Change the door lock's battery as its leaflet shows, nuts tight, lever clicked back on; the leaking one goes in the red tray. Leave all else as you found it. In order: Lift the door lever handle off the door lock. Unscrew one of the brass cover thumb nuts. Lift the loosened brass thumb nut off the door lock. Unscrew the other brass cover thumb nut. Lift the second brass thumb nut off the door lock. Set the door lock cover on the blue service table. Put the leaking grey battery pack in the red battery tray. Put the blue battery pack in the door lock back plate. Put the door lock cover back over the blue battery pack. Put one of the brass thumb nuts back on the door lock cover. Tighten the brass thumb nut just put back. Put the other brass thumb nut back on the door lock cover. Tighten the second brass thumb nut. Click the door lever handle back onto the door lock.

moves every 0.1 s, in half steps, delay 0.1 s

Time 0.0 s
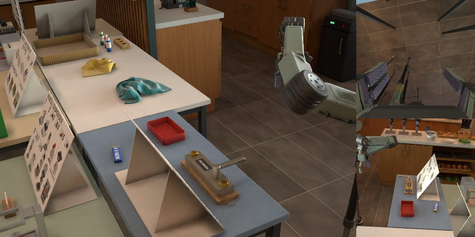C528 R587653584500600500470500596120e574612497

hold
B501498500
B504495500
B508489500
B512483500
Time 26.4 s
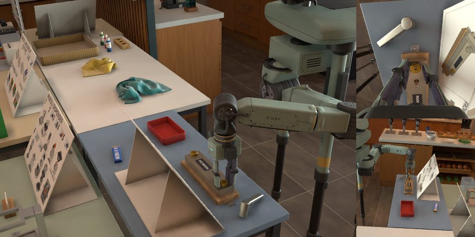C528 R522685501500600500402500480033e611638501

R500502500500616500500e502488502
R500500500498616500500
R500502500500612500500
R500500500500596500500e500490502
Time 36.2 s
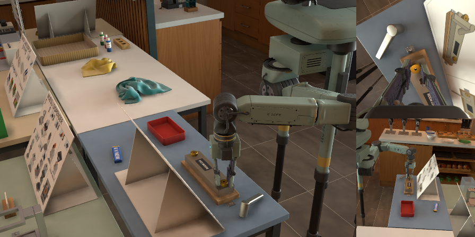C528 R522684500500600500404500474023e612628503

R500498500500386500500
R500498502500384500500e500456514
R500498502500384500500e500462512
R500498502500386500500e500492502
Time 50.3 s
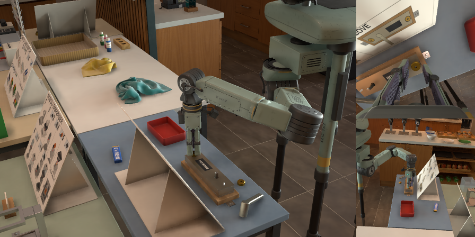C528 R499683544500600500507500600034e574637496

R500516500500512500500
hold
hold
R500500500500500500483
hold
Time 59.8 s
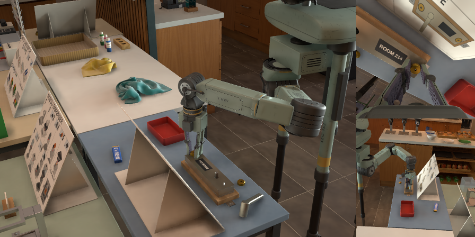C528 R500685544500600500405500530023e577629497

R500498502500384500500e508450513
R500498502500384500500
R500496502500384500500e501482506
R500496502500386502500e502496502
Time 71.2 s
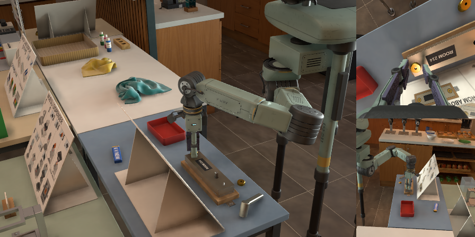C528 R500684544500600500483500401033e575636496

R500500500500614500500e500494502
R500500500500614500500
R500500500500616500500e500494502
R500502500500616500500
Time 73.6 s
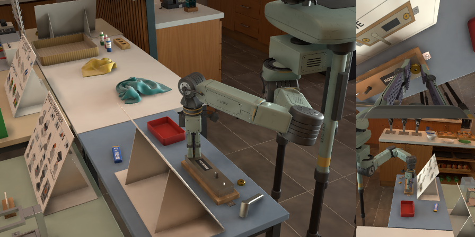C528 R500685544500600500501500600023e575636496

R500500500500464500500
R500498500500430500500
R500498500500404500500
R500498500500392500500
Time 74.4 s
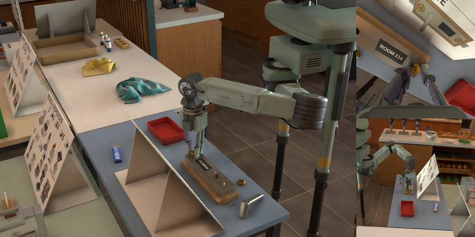C528 R500685544500600500405500530023e578623499

R500498502500386500500e501486504
R500496502500386500500e502494502
R500496502500384500500e500500500
R498496502500386502500e500498500
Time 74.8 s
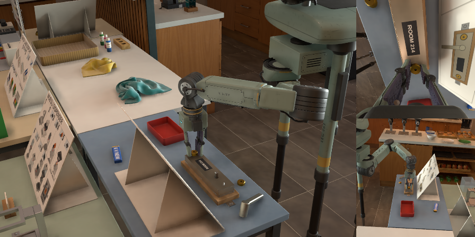C528 R500685544500600500414500449023e579620500

R498496502500386502500e498506498
R498496502500386502500e500502500
R498496502500384502500e502494502
R498496502500384502500e500498500
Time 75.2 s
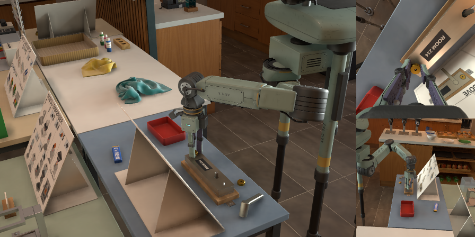C528 R500685544501600500480500402023e579620500

R498496500500386502500e502498500
R498496500500386502500e498506500
R498494500500386502500e499494504
R498494500500384502500e500502500
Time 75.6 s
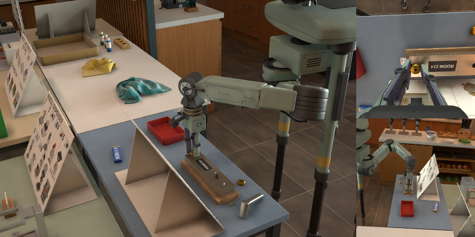C528 R500685544500600500559500419023e579620500

R498494500498384502500e500494502
R498494500500386500500e498506498
R498494500500386500500e498496502
R498494500500386500500e500494502
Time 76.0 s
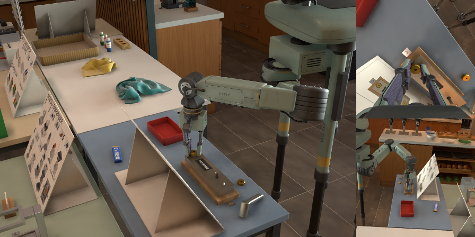C528 R500685544500600500599500490023e579621499

R498494498498400502500e500500500
R498494498498424500500
R498494498500454500500
hold
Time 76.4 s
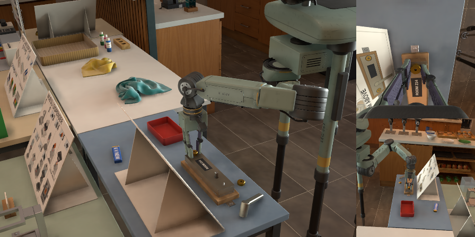C528 R500685544500600500589500545023e579620500

hold
R500494498498500502500
hold
hold
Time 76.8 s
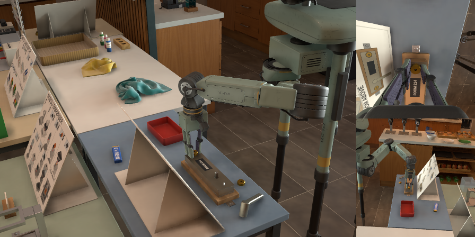C528 R500684544500600500589500546023e579619500

R500494498500500500510
hold
hold
R500500500
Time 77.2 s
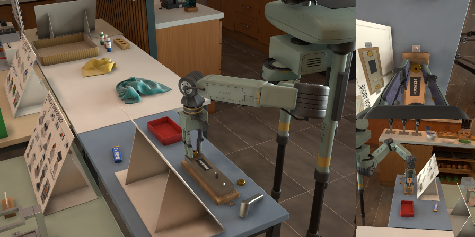C528 R500684544500600500588500547033e579619500

R500500500498508500500
R500500500498536500500
R500502502500570500500
R500502502500596498500e492544485
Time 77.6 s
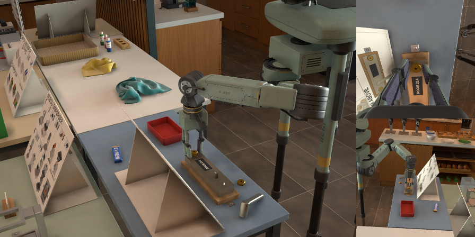C528 R500684544500600500597500522033e578621499

R500500500500608500500
R500500500500612500500
R500500500500616500500
R500500500500616500500
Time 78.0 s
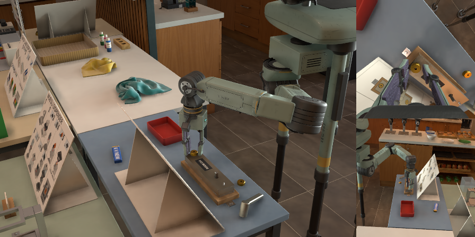C528 R500684544500600500583500445033e577631497

R500502500500614500500
R500502500498614500500
R500500500498614500500e496504499
R500500500500616498500
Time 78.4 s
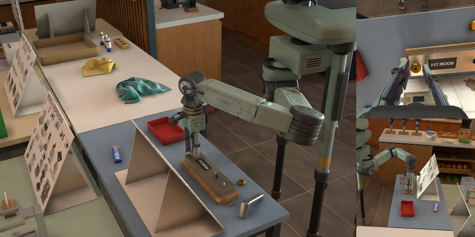C528 R500684544500600500514500401033e575636496

R500500500500614498500e494508499
R500502500500614500500e504494501
R500500500500612500500
R500500500500616500500e502496500
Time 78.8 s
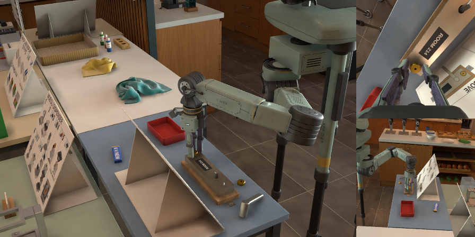C528 R500684544500600500436500423033e575636496

R498500500500614500500e502494500
R500500500500616500500
R500500500500616500500e500502500
R500502500500616500500e502498500
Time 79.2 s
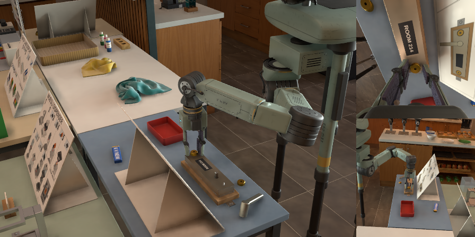C528 R500684544500600500400500496033e575637496

R500500500500614500500
R500500500500616500500e500494502
R500502500500616500500e502490502
R502500500498616500500
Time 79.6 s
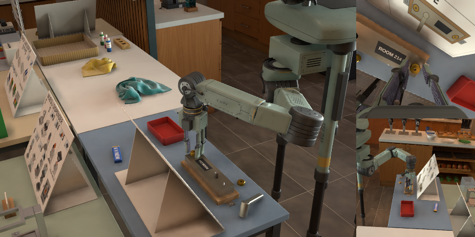C528 R500684544500600500430500571033e575636496

R500500500500614500500e500500500
R498500500500596500500e504490501
R500500500500580500500
R502500500500546500500
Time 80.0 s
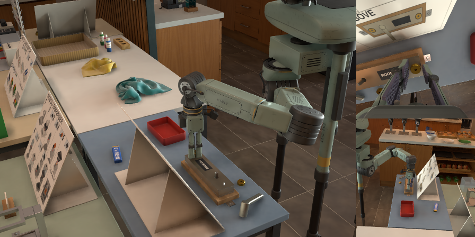C528 R500684544500600500494500600033e575637496

hold
R500500500
hold
R498500500500500500483
hold
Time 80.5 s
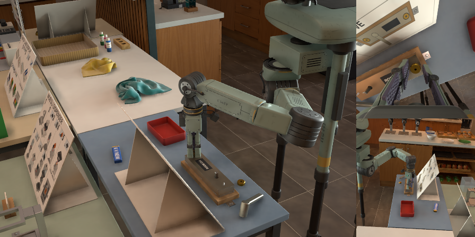C528 R500684544500600500501500600033e575637496

R500500500
hold
hold
hold
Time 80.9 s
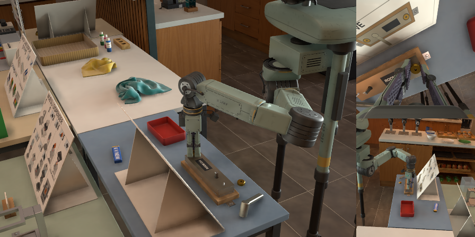C528 R500684544500600500501500600024e575637496

hold
hold
R500500500500494500500
R500500500500464500500
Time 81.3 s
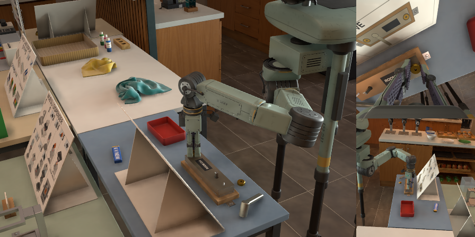C528 R500684544500600500501500600023e575637496

R500500500500430500500
R500500500500406500500
R500500500500394500500
R500498500500386500500
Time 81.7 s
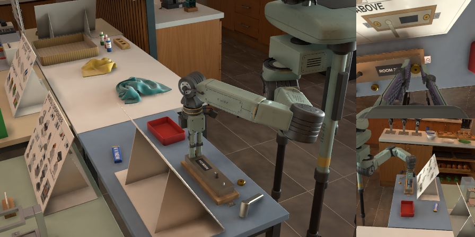C528 R500684544500600500450500587023e576632496

R500498500500384500500
R500498502500386500500e506452513
R500498502500386500500
R500498502500386500500
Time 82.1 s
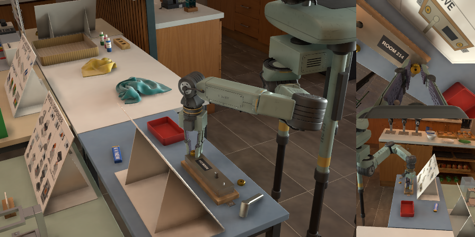C528 R500684544500600499402500520023e578622499

R500498502500388500500e502492502
R500498502502386502500
R498498502502384502500e500506498
R498496502500384502500e500498500
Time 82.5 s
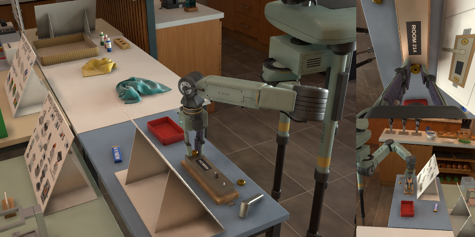C528 R500684544500600500419500441023e579620500

R498496502500384500500e494510497
R498496502500384502500e502498500
R498496502500384502500e502498500
R498496500500384502500e504496501
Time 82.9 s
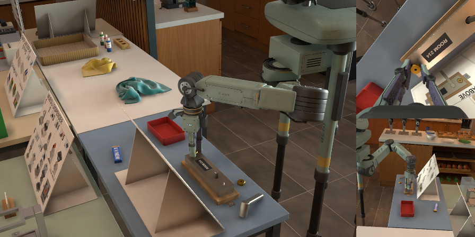C528 R500684544501600500490500400023e579620500

R496496499500386502500e500504498
R496496499500384502500e500502500
R496496499500386502500e498506498
R498496500500386502500e500502500
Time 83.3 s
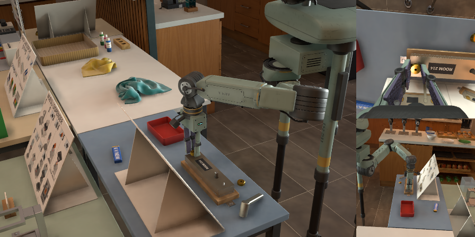C528 R500684544501600500568500427023e578621499

R498494500498388502500e502490502
R498494498498384502500e500498502
R498494498500386500500
R498500498500400500500
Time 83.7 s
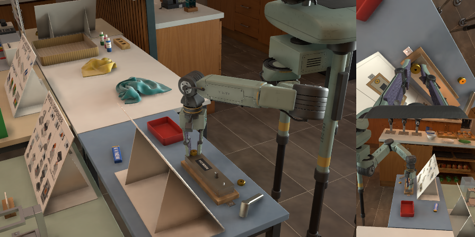C528 R500683544500600500600500500023e579619500

R500500500500422500500e505472511
R500500500500454502500
hold
R500500500500498500500
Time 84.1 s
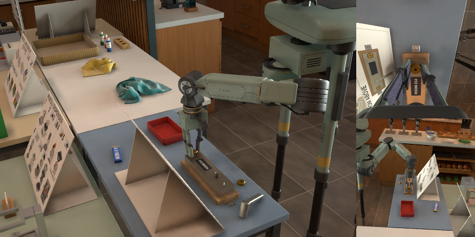C528 R500684544500600500589500546023e580616501

hold
R500496500500502500500
R500484502500514500500e495518493
R497472508500532500500e486536486
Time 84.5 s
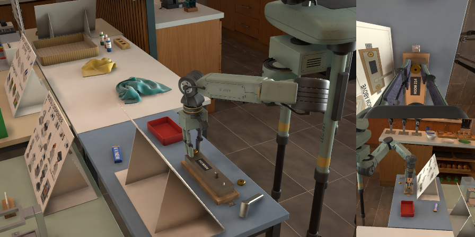C528 R500682544500600500591500543023e579617501

R492472527498562500500e467536488
R486476549498590500500e448526493
R482486564498604498500
R481496570500606498500e429508507
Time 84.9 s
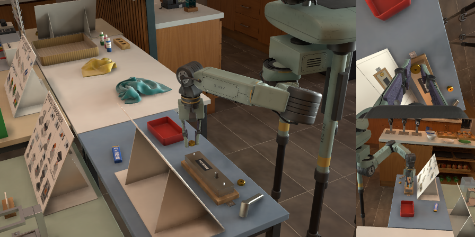C528 R497677553500600499599500484023e569623499

R481514570502608500500
R482532562502606500500
R486556545500594500500
R492572529500580500500
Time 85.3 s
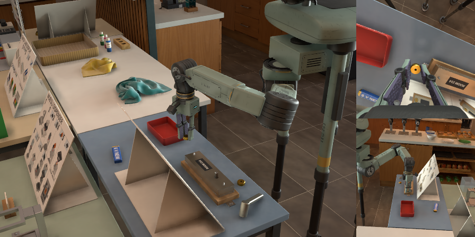C528 R494684566500600500561499421023e555629501

R496564514500554500500
R499552506502534500500
R500536502502520502500
R500526500500514502500
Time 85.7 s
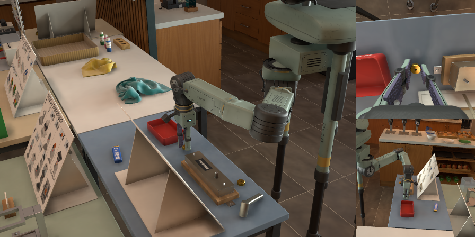C528 R493695568500600500535500406023e553637500

R500512500
hold
hold
R502502500500500500540
R502502500500500500540
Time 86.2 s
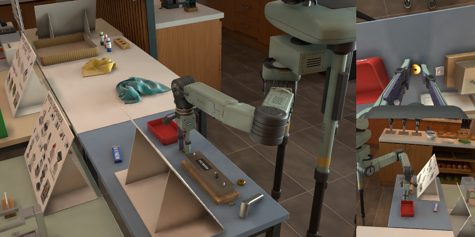C528 R493697568500600500532500405023e552638500

R500502500500500500540
R500500500500500500540
R500500500500500500539
hold
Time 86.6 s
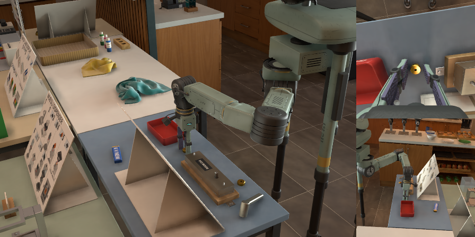C528 R493697568500600500532500405046e553638500

hold
hold
hold
hold
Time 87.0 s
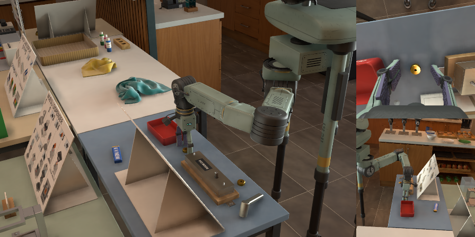C528 R493697568500600500532500405073e553638500

R500488500
R500468500
R501442494500504500500
R506416485500512498500e514474500
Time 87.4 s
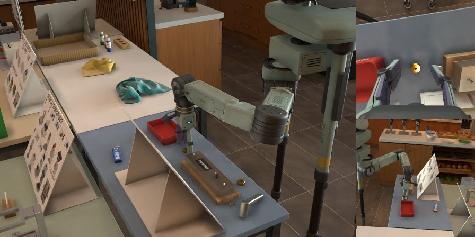C528 R493692568500600500532500405073e553635500

R515418462500534498500e535486492
R527446431500562500500e573486485
R534474408500582500500e603476485
R540490396500592498500e611490486
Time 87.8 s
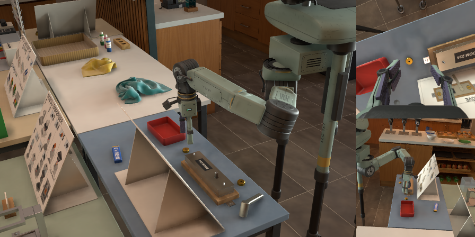C528 R497678557499600500500500400073e567631498

R542498397498594498500e604498493
R540500396498594500500e593516496
R540506398498592500500e589512501
R539518402500588500500e586508507
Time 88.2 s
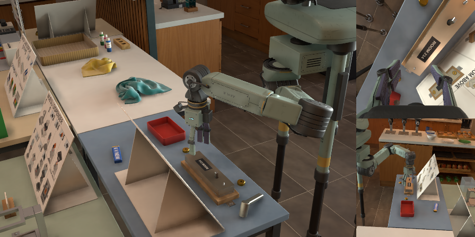C528 R506678536500600500437500423073e588633496

R530532427498568500500e563496510
R516548458498540500500e534510504
R506552485498516498500e510522497
R501546496e501522496
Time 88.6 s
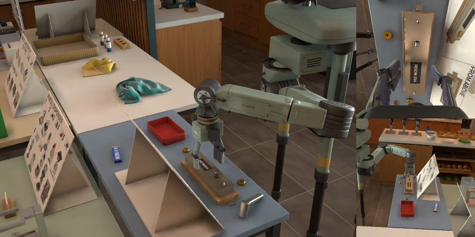C528 R511685522500600500411500454073e597635497

R500528500e500510498
hold
R500502500
hold
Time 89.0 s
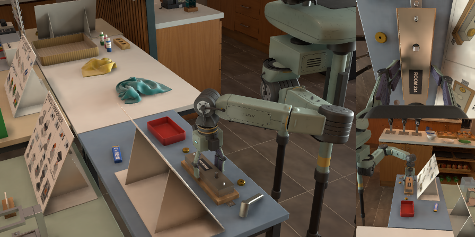C528 R511690522500600500411500455073e597637497

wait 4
R500500500500500500477
hold
hold
hold
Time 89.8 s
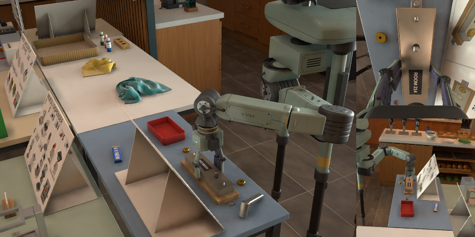C528 R511690522500600500411500455061e597637497

hold
hold
hold
hold
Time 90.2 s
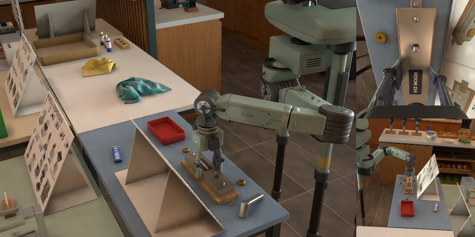C528 R511690522500600500411500455058e597637497

R500490500
R500474500
R500456500
R500440500
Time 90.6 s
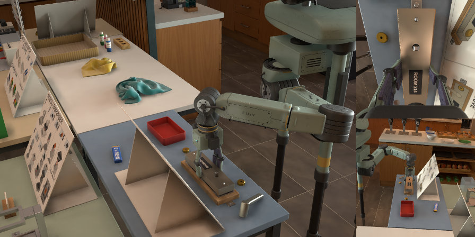C528 R511687522500600500411500455057e597634497

R490434515
R475436539
R460452561500500500500
R447472578
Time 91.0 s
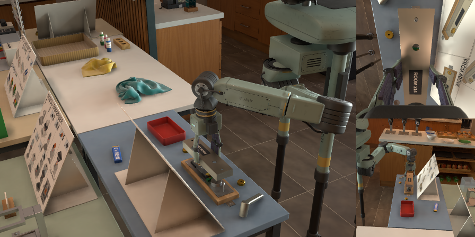C528 R507674528500600499411500455057e589626498

R442490585
R440498589
R440498589
R440498591
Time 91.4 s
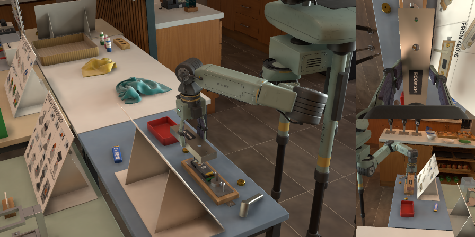C528 R495672546501600499411500455057e569620500

R442500589
R440500589
R440498587
R440498589e399516535
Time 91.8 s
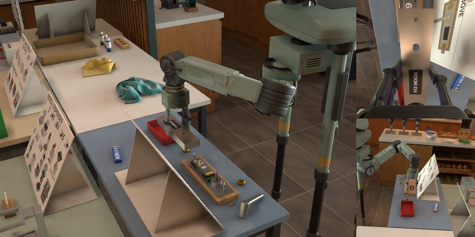C528 R483672565501600499411500455057e548616508

R436498586e398524541
R431500580
R420498568
R411498551
